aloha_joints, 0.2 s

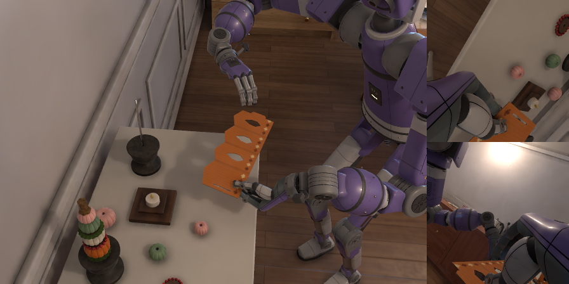R joints 65 79 -54 116 -27 49 95, 382 -151 184, 2 62 -79, 12 78 61, 30, tips 15 25 124, 21 70 125, 4 71 125, -12 68 122. L joints 35 16 -8 114 48 -68 142, 545 74 122, 61 -79 10, -18 -1 98, 0, tips 15 -41 125, 21 -53 126, 4 -51 124, -13 -48 122. Torso joints 431. Base. Camera 926 707 994, -32 -64 -69, -89 45 -1
[0.611, 0.287, -0.133, 1.998, 0.843, -1.180, 2.473, 0.00, 0.015, -0.041, 0.125, 0.021, -0.053, 0.126, 0.004, -0.051, 0.124, -0.013, -0.048, 0.122, 1.136, 1.374, -0.934, 2.021, -0.464, 0.851, 1.664, 0.32, 0.015, 0.025, 0.124, 0.021, 0.070, 0.125, 0.004, 0.071, 0.125, -0.012, 0.068, 0.122, 0.431, 0.000, 0.000, 0.000]

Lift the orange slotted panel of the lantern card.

[0.757, 0.318, -0.171, 1.870, 1.007, -1.220, 2.320, 0.00, 0.016, -0.058, 0.118, 0.020, -0.042, 0.122, 0.004, -0.047, 0.123, -0.012, -0.045, 0.120, 1.054, 1.381, -0.884, 1.979, -0.273, 0.927, 1.436, 0.28, 0.015, 0.027, 0.124, 0.021, 0.069, 0.125, 0.004, 0.070, 0.125, -0.012, 0.067, 0.122, 0.432, 0.000, 0.000, 0.000]
